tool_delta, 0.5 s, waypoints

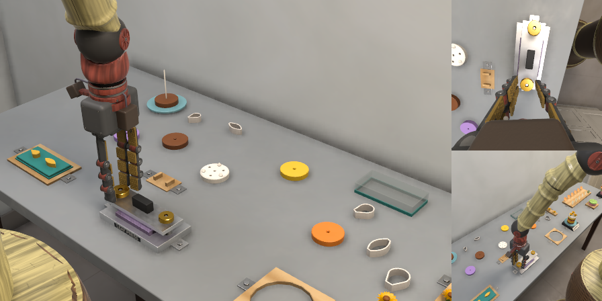R -207 676 1024, 0 100 0, -55 -1 -83, 41. Base. Camera 737, -1 51 86, 100 3 0

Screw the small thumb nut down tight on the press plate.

R500500501501500500460
